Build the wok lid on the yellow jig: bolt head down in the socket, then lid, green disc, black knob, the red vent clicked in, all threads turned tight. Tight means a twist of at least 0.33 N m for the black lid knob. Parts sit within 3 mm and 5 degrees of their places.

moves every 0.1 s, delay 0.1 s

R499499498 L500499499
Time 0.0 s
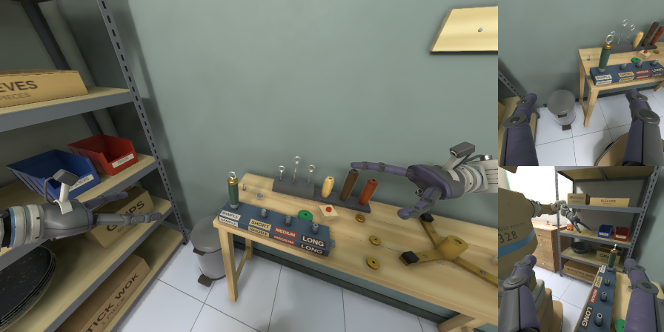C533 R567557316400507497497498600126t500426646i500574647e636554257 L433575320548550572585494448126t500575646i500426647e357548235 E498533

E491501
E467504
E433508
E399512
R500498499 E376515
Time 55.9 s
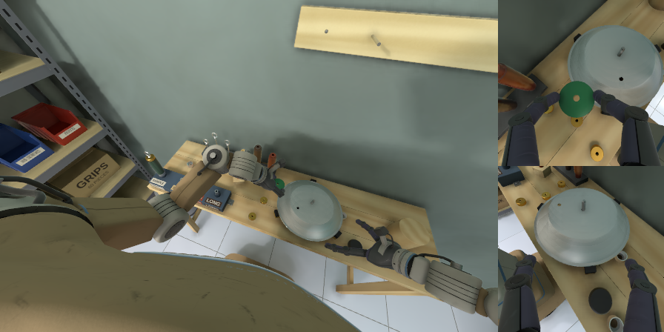C553 R580645287464571561586500551126t500425646i500574647e618586192 L531638329555581521535500406048t500526646i500461647e447603287 E521553

L552503480500516499500
L548503482500515499500
L541502484500513499500
L528501488500509499500
L517500492501506499500e514487508
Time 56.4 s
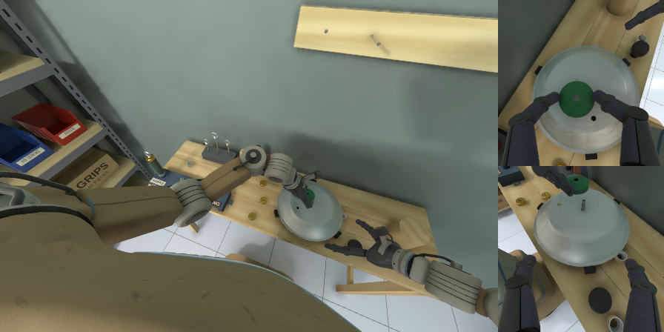C553 R580645287464571561586500551126t500425646i500574647e618586192 L556640319559581505509500400048t500526646i500461647e463594293 E521553

L507500496
L501499499500501500500
hold
hold
L498502499
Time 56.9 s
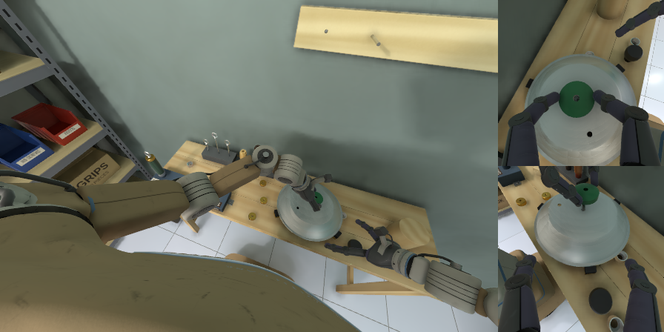C553 R579645287464571561586500551126t500425646i500574647e618586192 L562641317559581502503500400048t500526646i500461647e467591295 E521553

L497505499499500499500
L497507500
L498508500
L498508499
L499508499
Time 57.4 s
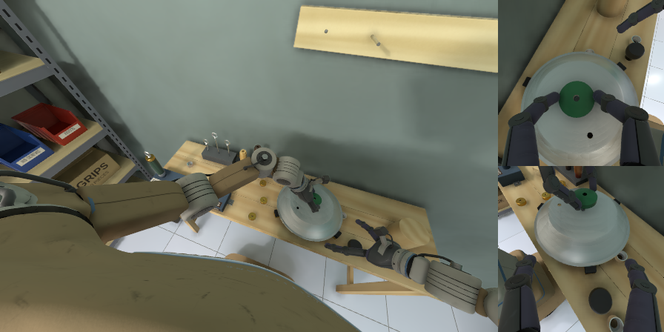C553 R579645287464571561586500551126t500425646i500574647e618586192 L561644317560580501502499400048t500526646i500461647e466592295 E521553

L499508499
L499508499
L498507499
L498506499
hold
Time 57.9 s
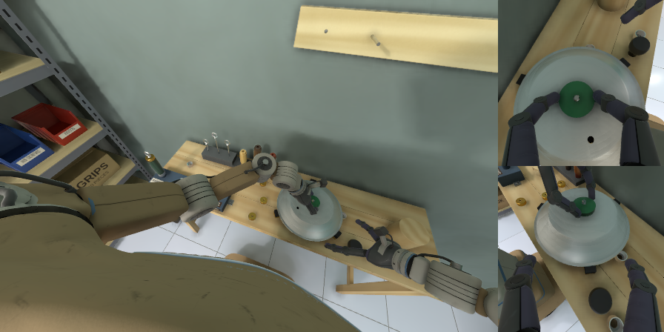C553 R579645287464571561586500551126t500425646i500574647e618586192 L561649317560580501502499400048t500526646i500461647e466592294 E521553

L499500499
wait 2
Lt500498500i500504500
Lt500501500i500501500
Lt500502500i500498500
Lt500504500i500496500
Lt500516500i500489500
Lt500525499i500482500
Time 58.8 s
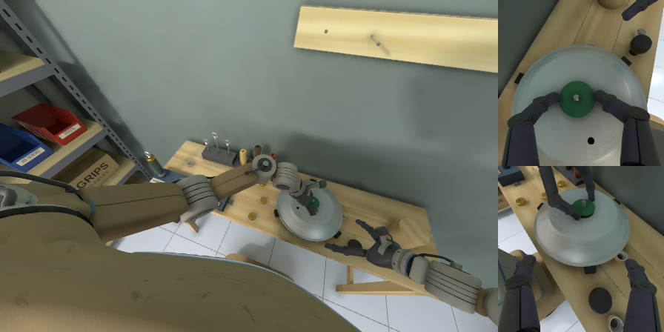C553 R579645287464571561586500551126t500425646i500574647e618586192 L561650317560580501503499400052t500528646i500460646e466592294 E521553

Lt500525498i500482499
Lt500509499i500485499
Lt500498500i500491499
hold
Li500504500
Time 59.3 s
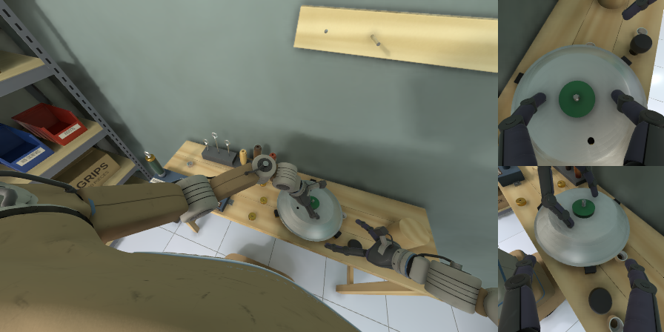C553 R579645287464571561586500551126t500425646i500574647e618586192 L561650317560580501503499400096t500551645i500439646e466592294 E521553

Li500511501
Li500514501
Li500511500
Li500509500
Rt500503500i500497500 Li500506500
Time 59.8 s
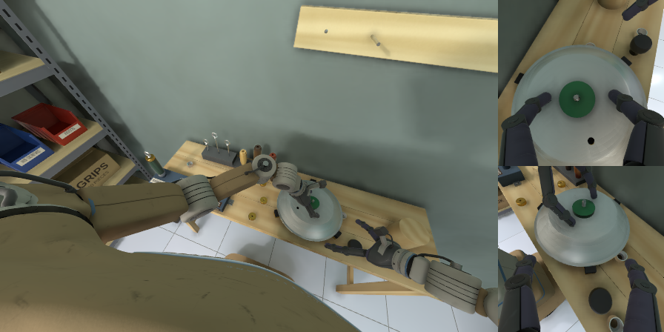C553 R579645287464571561586500551126t500425646i500574647e618586192 L561650317560580501503500400083t500549646i500449646e466592294 E521553

R499498500503495495500t500512500i500488500 L498495499
R499499500506487488500 L498491499t500501500
R500499499508478480500t500510499i500490499 L495487499500499499500t500490500i500499500
R501499499509470473500t500507499i500490499 L488486499501498498500t500489500
R501499500509465470500t500506499i500490499 L477489497501497496500t500490500
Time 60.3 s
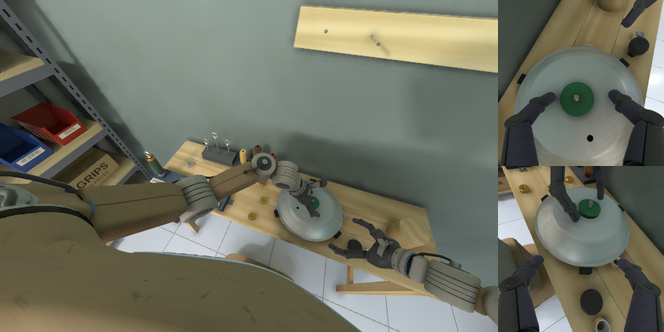C553 R580645287465572560575483564108t500437647i500562647e619585193 L561647317560580501503500400076t500547646i500455646e465593294 E521553

R501500500507464469500t500506500i500489500 L464495495500497494500t500489500
R503500500505463470500t500506500i500488500 L455501494500496493500t500489500
R503500500503461470500t500507500i500487500 L451506494501495492500t500489500e445522482
R504500500501460471500t500508500i500488500 L457511494501495492500t500498500i500503500
R503500501500459472500t500508500i500495500 L466516495501495492500t500494498i500517499
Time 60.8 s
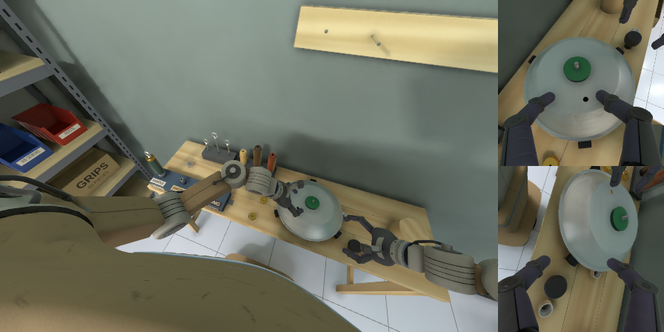C553 R582646287472583547502451587080t500448646i500545647e623583204 L543646315567573507510500401058t500528646i500453646e444604287 E521553

R504501501499458475500t500508500i500496500 L477516497501496494500t500495500i500507500
R503501500498456476500t500508500e502489539 L486513498500498496500t500496500i500512500
R503501500498456479500t500498500e505478542 L494506499500499497500t500497501i500512500
R503500501497455480500t500506500i500486498e507469545 Li500512500
R504501500495455482500t500501500i500499500e503468545 Li500511500
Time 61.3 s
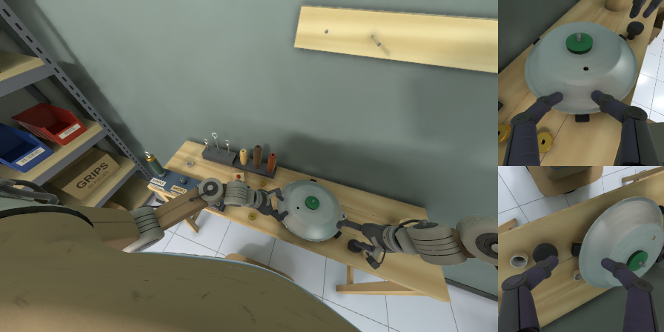C553 R584647287483594529423469556063t500458646i500538646e625577223 L533653314574567511515500401038t500523646i500468646e431607279 E521553

R503500500494454483500t500514498i500485497e498467546 Lt500490497i500513497
R503500500493454486500t500502500i500506501e493471542 Lt500501500i500501500
R503500500493453488500e489473539 Lt500502501i500500501
R502500500493453490500
R501500500495453492500e488481527 Li500500501
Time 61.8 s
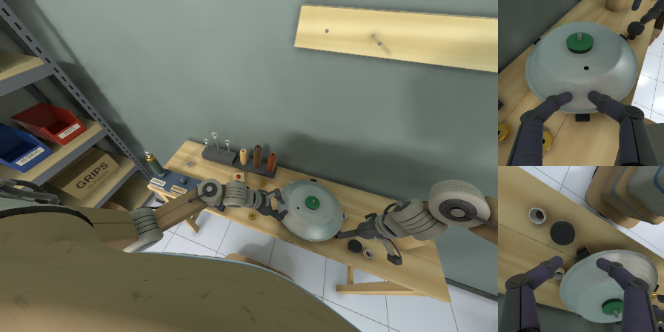C553 R586648287493599511401494488048t500465645i500530646e624561243 L533653314574566512516500401022t500518645i500480645e431607279 E521553

R501500499496459495500
R501499499497467497500
R499499499498479499500
hold
hold
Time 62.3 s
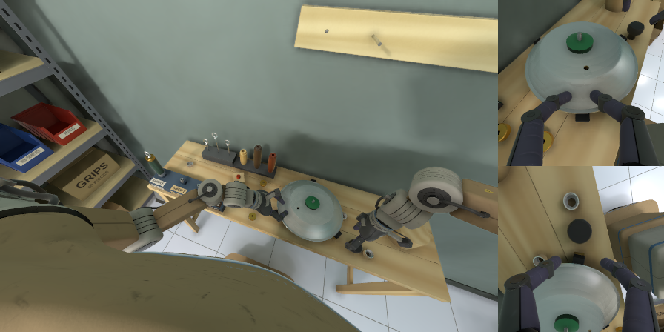C553 R588649287500600500434500424057t500463646i500537647e620556252 L533653314574566512516500401026t500521646i500479647e431607279 E521553

hold
hold
hold
R499499498
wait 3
R503502497
